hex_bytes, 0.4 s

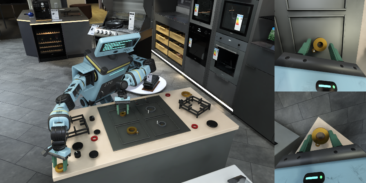R -419 915 799, -9 98 -18, -93 -2 36, 55. L -108 905 1292, 3 94 -35, -100 -1 -10, 60. Base. Camera 1812, 0 49 87, 100 0 0

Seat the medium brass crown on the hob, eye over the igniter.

63867D6408648066149DB7645B76B28C179A5D2752800800800
